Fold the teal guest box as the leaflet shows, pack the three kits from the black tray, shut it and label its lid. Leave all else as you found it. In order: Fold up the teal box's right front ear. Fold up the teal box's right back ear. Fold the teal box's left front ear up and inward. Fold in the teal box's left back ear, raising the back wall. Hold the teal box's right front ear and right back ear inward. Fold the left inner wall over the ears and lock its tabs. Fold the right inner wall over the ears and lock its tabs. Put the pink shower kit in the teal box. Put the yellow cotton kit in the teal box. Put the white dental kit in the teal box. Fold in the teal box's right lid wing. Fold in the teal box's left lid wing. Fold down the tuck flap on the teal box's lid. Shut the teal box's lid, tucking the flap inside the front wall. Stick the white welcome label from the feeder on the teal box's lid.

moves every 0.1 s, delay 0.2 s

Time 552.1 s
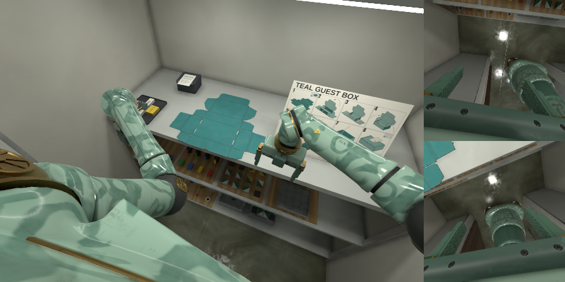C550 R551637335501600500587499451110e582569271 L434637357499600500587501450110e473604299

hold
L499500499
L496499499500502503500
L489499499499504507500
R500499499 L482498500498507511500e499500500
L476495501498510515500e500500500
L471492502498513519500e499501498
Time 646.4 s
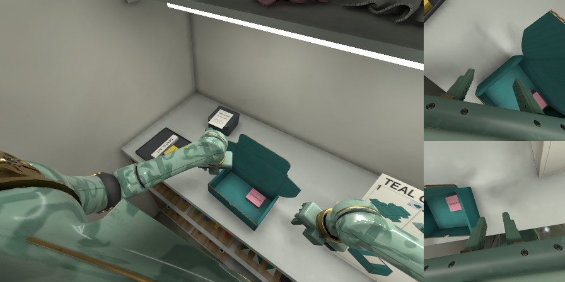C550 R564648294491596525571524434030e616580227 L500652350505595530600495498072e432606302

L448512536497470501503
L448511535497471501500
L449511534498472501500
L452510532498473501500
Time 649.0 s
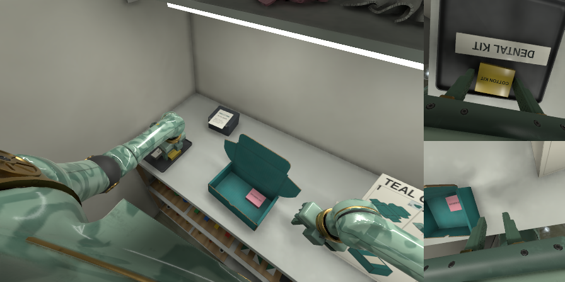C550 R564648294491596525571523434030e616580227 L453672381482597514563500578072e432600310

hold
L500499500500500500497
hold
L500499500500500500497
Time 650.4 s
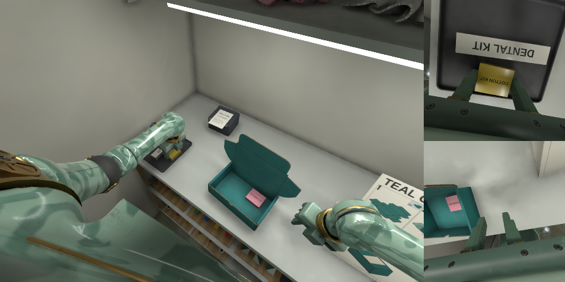C550 R564648294491596525571523434030e616580227 L454670381483597514563500578059e431600310

L546480471499533498500e494504491
L549480469500534498500e497504493
L550480468500535499500
L550480468500536499500
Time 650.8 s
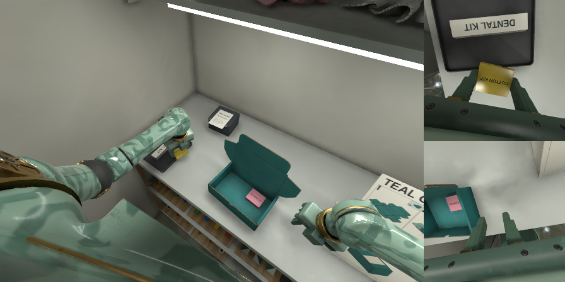C550 R564648294491596525571524434030e616580227 L466660374490598518584499554059e427601307

L550481468500535499500
L550482467501535499500
L550485467501535499500
L549490468501535500500
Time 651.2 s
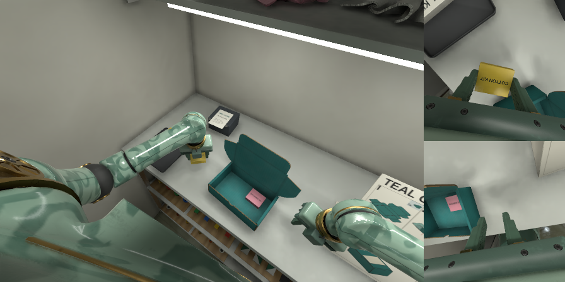C550 R564648294491596525571523434030e616580227 L487652360501598521600498506059e429602306

L550498470501534500500
L547507474501531501500
L538513481501525501500
L527516488501518501500
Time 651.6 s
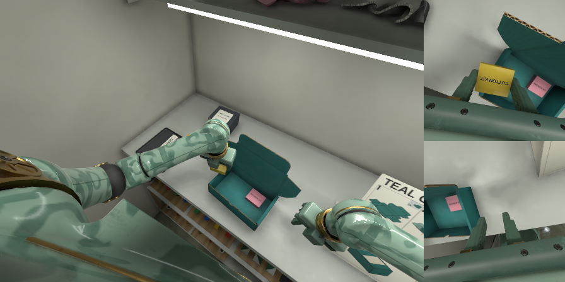C550 R564648294491596525571523434030e616580227 L509648347511597520590498456059e437604307

L513511494500509500500
L504504498
hold
hold
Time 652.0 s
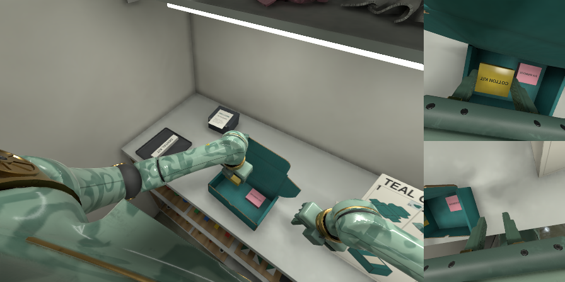C550 R564648294491596525571523434030e616580227 L521654341515597517574501433059e445604307

hold
hold
L503513503
L505528505
L505536505
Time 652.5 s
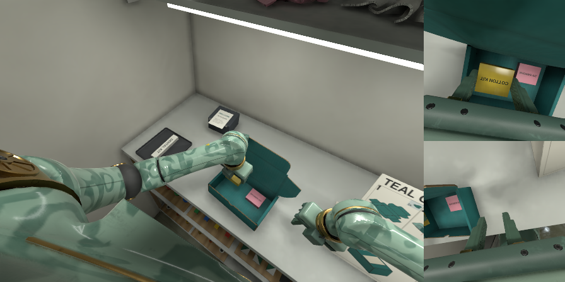C550 R564648294491596525571524434030e616580227 L521654342515597517574500433059e445604307

L504537504
L502529502
L500518500
L499509499
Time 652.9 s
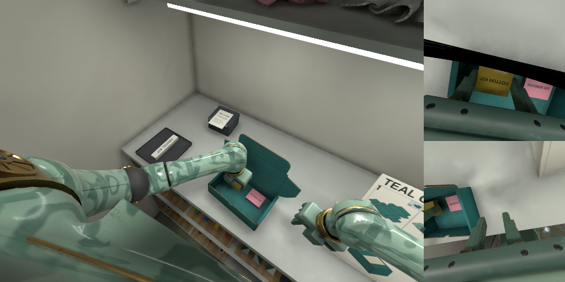C550 R564648294491596525571523434030e616580227 L523669344515598517574500433059e449605306

L499503500500501500510
hold
hold
hold
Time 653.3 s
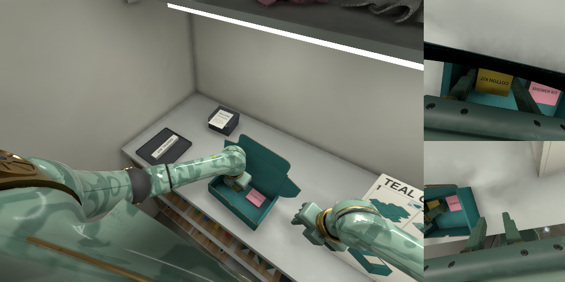C550 R564648294491596525571524434030e616580227 L523673344515597516574500432069e450606305

hold
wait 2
L500490499
L500478499
L497461497
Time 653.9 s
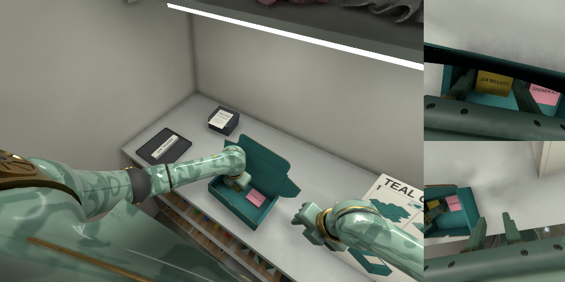C550 R564648294491596525571523434030e616580227 L523672344515597516574500432069e450606305

L492451497500499500500
L478458508501498498500
L464472522500497497497
L455489530496497497500
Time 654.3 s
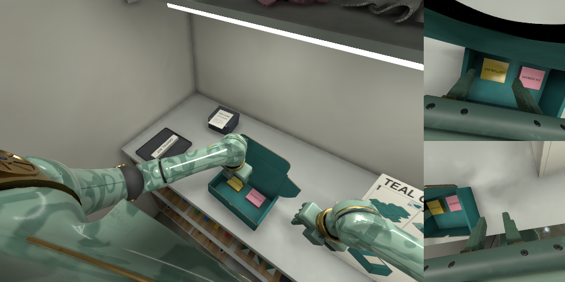C550 R564648294491596525571524434030e616580227 L521656343516597517574500433069e446605307

L452500531493497498497
L451506531493497500500
L450507531495497501497
L450508530497498502500
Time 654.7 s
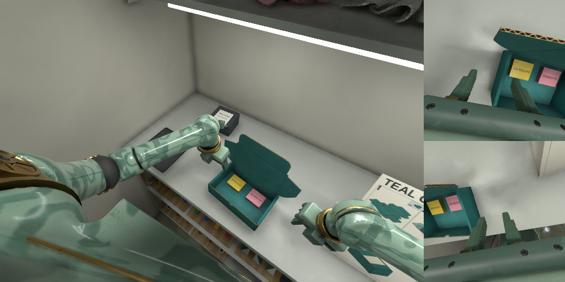C550 R564648294491596525571524434030e616580227 L502652355519598512577493437063e431600310

L449509531498498502497
L449509531500497502500
L450508530501497502497
L450508530502497503500
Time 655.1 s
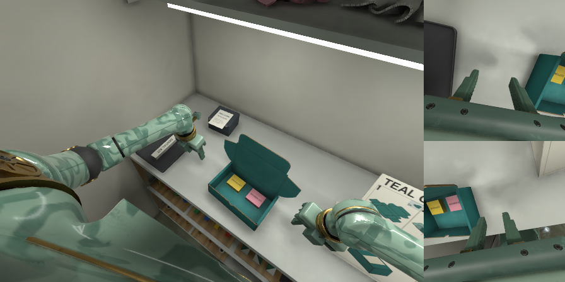C550 R564648294491596525571524434030e616580227 L480655368516598508579492440057e421594313

L450508530503498503497
L452508529503498503500
L455507527503498502497
L463506522503498502500
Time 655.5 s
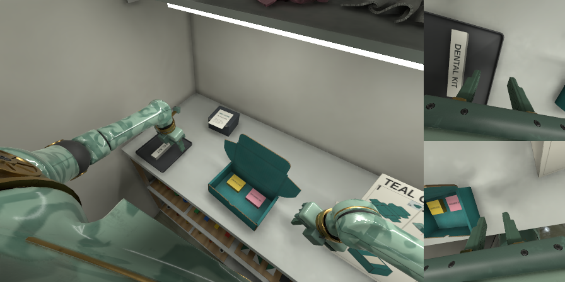C550 R564648294491596525571524434030e616580227 L459659381513599511581496442051e416590314

L473505517503498502497
L485502509
hold
L500500500
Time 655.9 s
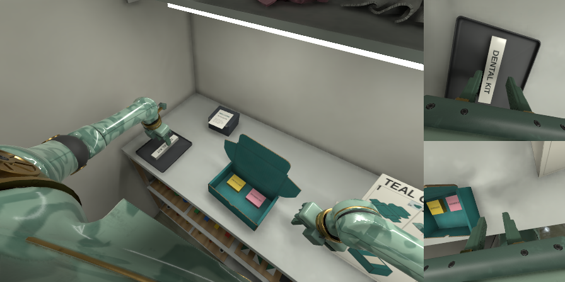C550 R564648294491596525571523434030e616580227 L445662390510598515583500444045e415588316

hold
hold
hold
hold
L500499499
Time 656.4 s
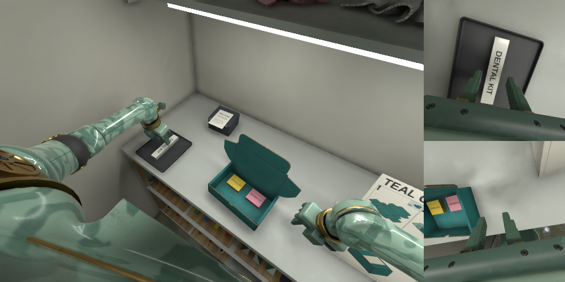C550 R564648294491596525571523434030e616580227 L444662390510598515583500444045e415588316

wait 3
L500510500
L500520500
L501524500
L500521500
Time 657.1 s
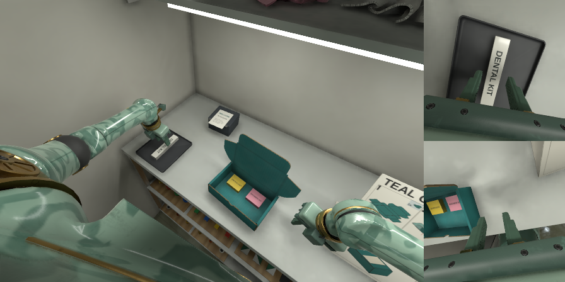C550 R564648294491596525571523434030e616580227 L444665390510598515583500445045e416588316

L500513499
hold
L500500500
L500500500500500500497
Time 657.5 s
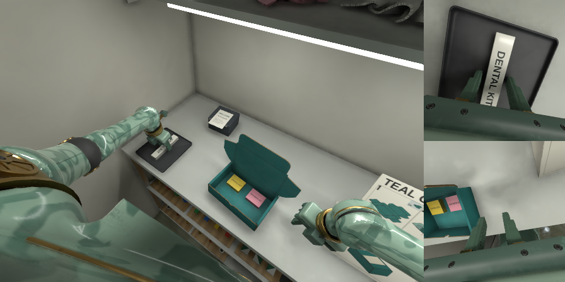C550 R564648294491596525571523434030e616580227 L444672390510598515583500444045e421591317

hold
L500499500500500500497
hold
L500499499500500500497
hold
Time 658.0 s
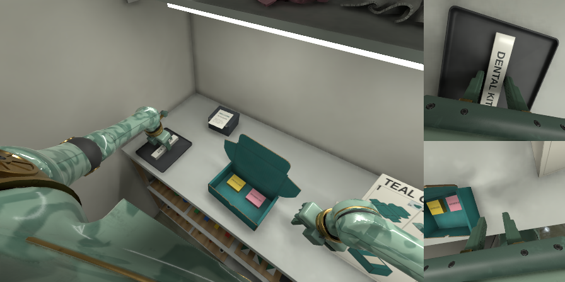C550 R564648294491596525571523434030e616580227 L444672390510598515583500444039e421591317

L500500500500500500497
hold
L500500500500500500497
hold
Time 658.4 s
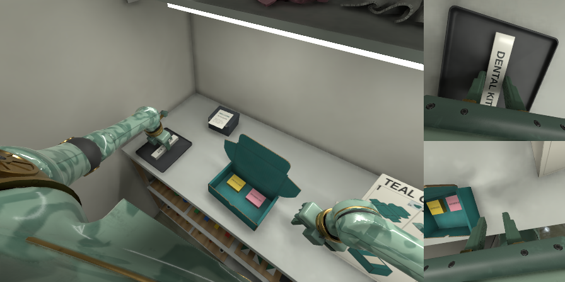C550 R564648294491596525571523434030e616580227 L444672390510598515583500444033e421591317

L500499499500500500497
hold
hold
hold
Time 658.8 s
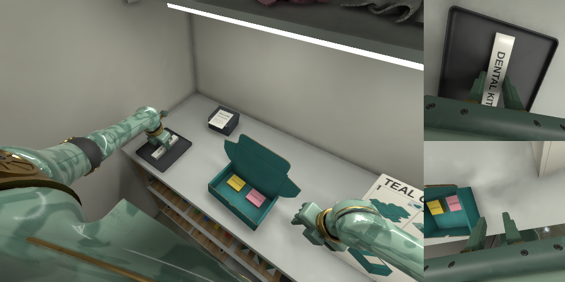C550 R564648294491596525571523434030e616580227 L444672390510598515583500444029e421591317

L500487500
L502475498500502500500
L516474487500510499500
L532480475500519498500
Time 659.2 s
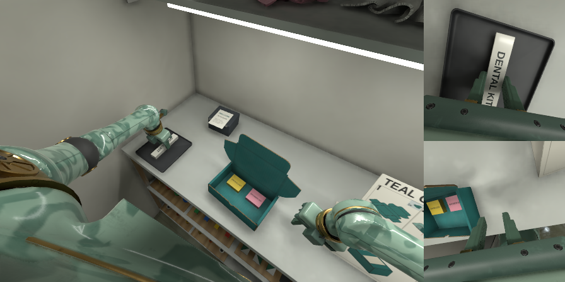C550 R564648294491596525571523434030e616580227 L444668390510598515583500444029e420590316

L541482467500525497500
L544482464500527497500
L545483463501528497500
L546484463501528498500
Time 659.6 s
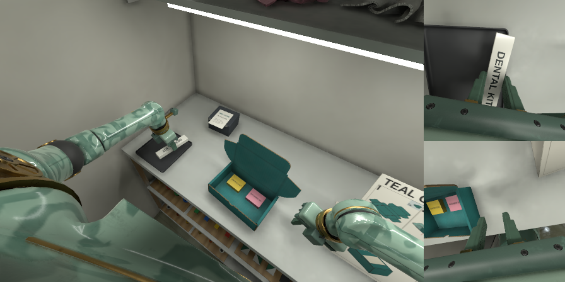C550 R564648294491596525571523434030e616580227 L458659379516598512564499423029e413589313

L545484462501528499500
L545484462501528499500
L545485461501529499500
L545486461501529500500
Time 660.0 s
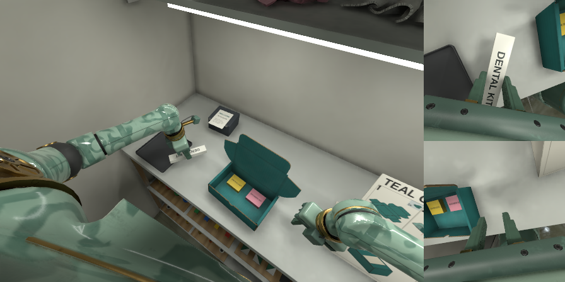C550 R564648294491596525571523434030e616580227 L477653364521598506528500404029e412590312

L544488461501528501500e524510504
L545490461501528501500e528512503
L545494461501529501500
L544499461501529502500
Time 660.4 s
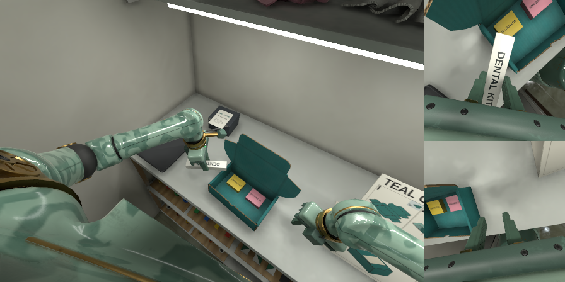C550 R564648294491596525571523434030e616580227 L496647347521598499486502401029e419593314

L543506463501528502500
L539512468500525502500
L531516476499520501500
L522515484499514501500
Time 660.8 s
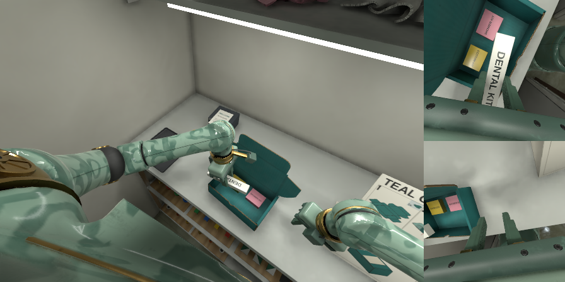C550 R564648294491596525571523434030e616580227 L515649331516598492447502415029e435597315

L511510491500507500500
hold
L500500500500500500500
L500499500
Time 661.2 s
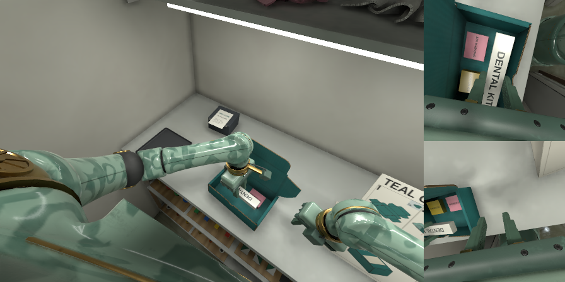C550 R564648294491596525571523434030e616580227 L523654326513599489433500426029e446600314

hold
L500502500
L499514500
L499527500
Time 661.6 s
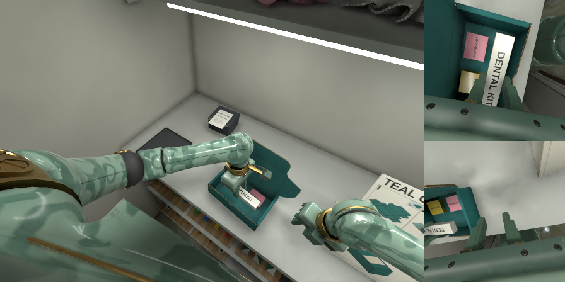C550 R564648294491596525571524434030e616580227 L523654326513599488433500426029e446600314

L500535500
L500536500
L500528499
L499519499
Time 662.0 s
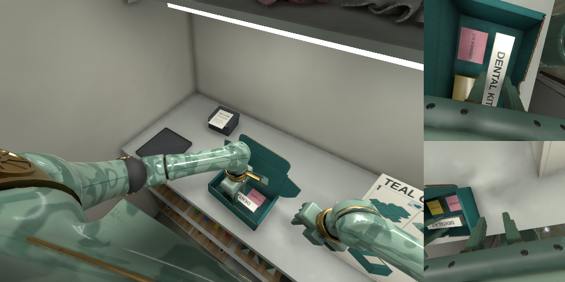C550 R564648294491596525571523434030e616580227 L523666326512599488433500426029e447602311

L499509500
L500503500501500499510
L500500500
L500500500500500500500e501502497
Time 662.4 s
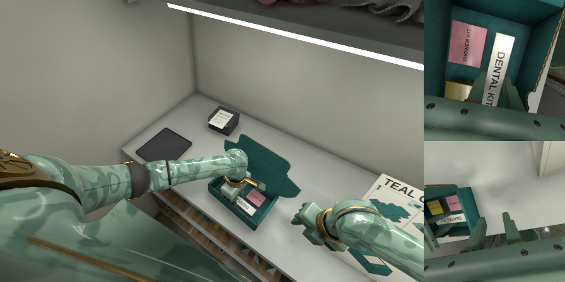C550 R564648294491596525571523434030e616580227 L523673326513598488433500426030e449604308

hold
hold
hold
R502496498499496502500 L499490500
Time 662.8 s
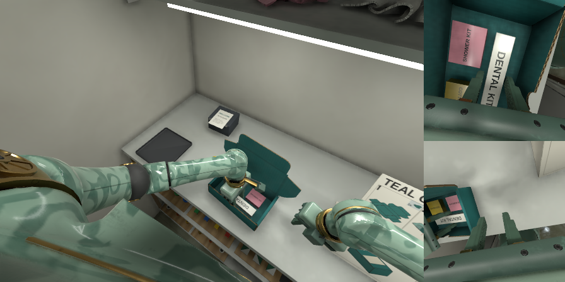C550 R564648294491596525571524434030e616580227 L523673326513598488433500426039e449604308

R505492496498492504500 L499477500
R507489494496489505500 L500460500
R507489493495487505500 L500449498499501500500
R508487493495487506500 L495448492498506501500
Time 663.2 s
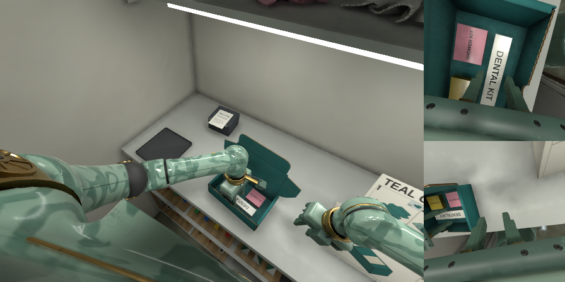C550 R565646293486597522575525439030e617578226 L523667326513599489433500426039e448603309

R509487492495487506500 L489454485497511502500
R509486491495486506500 L486456482496514503500
R509486491495486507500 L485456482496514504500
R507487492495486507500 L486458483496513504500
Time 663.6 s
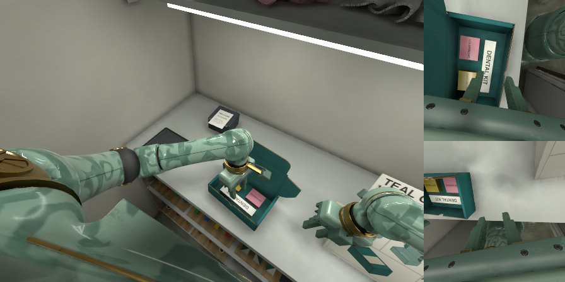C550 R569641290475596511584527453030e621572224 L520646322511598485425498433039e444598315

R507488493496487507500 L489463486497510504500
R504492495498492505500 L493477491498506503500
hold
hold
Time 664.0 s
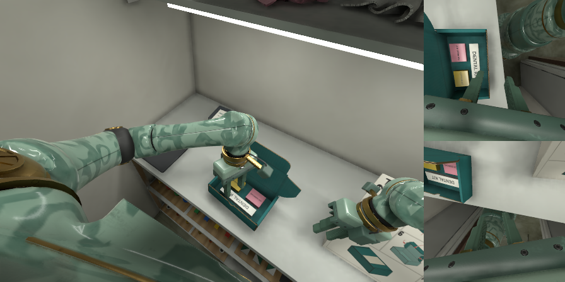C550 R572635286464593499588534468030e623568224 L515629315503598481416492447039e442589324

L500500500500500501500
Le502502498
R500500500
hold
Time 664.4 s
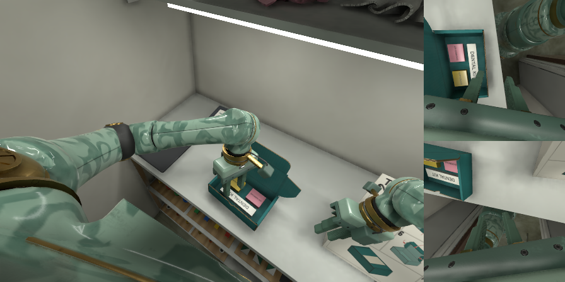C550 R572635286463593498589534468030e623568223 L515628315501598480415491447039e443588326

R500501500 L500500499
R500505500e501502503 L500505499e498492511
R500513500e502510503 L500513500e496487521
R500521500e502519502 L499521501e497491522
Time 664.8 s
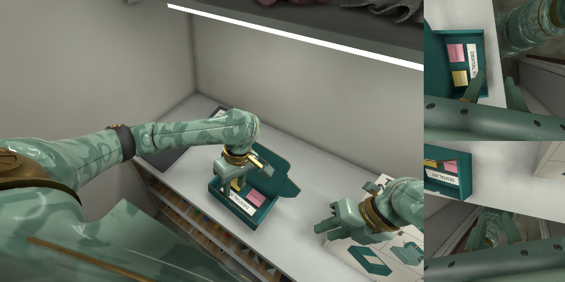C550 R573636286463593498589534468030e623568224 L515629315501598480415491447039e443588325

R500525499499500500500e501524502 L499525500e499498517
R500525499e501524502 L500525500e500502514
R500523500e502522501 L500522500e501504512
R500517500e503519501 L499516500e501503512
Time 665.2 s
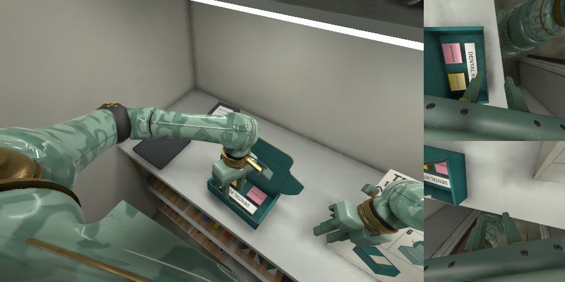C550 R572637285463593497589534468030e623567223 L514630314501598480416490447039e442577332

Re503512500 L500507500e502497511
R500501500501500499500 L500501500e501495506
R500499500 Le500496502
R499500499500500500500
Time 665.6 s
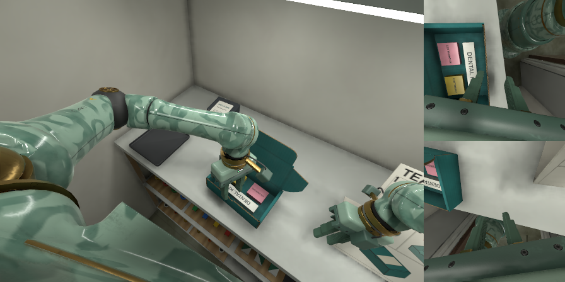C550 R571635284464593498589534468030e623567222 L513628313501598480416491447039e442570336

hold
L500500501
R503495507503493499500 L497494509502499499500
R506488516507484498505 L493487520504496497504
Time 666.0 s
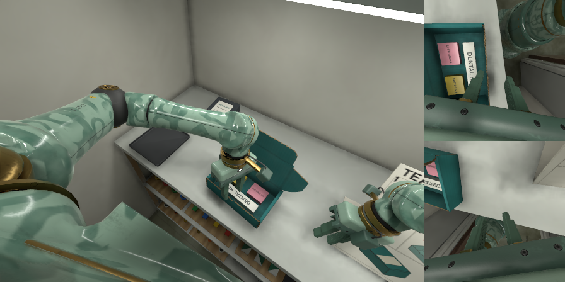C550 R571635284464593498589534468030e623567222 L513628313501598480416491447039e442569336

R508482523510478496500 L489480532506494496500
R509480526511475495505 L487475541506492495507
R510479528512474495500 L487471547505490496500
R510479527512474495505 L489469548504490497503
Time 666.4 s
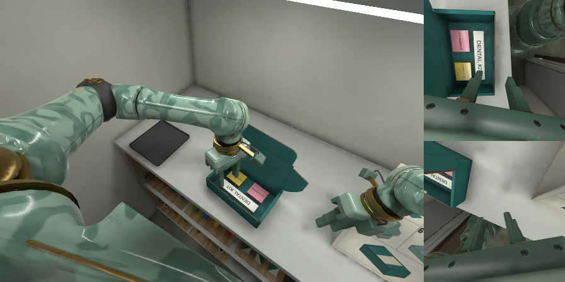C550 R574630291468595500595532495041e623566226 L510622323507599487419498442046e436566337

R509479528513474494500 L492467549502489499500
R507479528513474493500 L496469549499489500500
R504480529513474493500 L504480548500491504500
R502482530512474493500 L513493546503494508500
